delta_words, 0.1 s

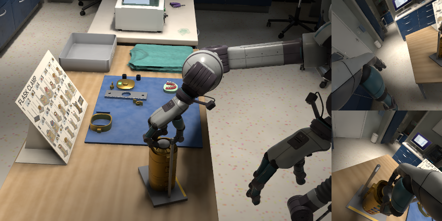R 27 838 1090, 0 100 0, -95 0 -32, 21, tips 25 29 134, 25 86 135, 9 55 79. L 302 697 757, -1 100 0, 91 1 41, 119, tips 22 14 152, 30 -130 154, 6 -130 154. Base. Camera 1019, 2 54 84, 100 -4 0

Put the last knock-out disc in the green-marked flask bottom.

R down 4 close 15t501510497i502490496m500500500 L right 0 B500500500
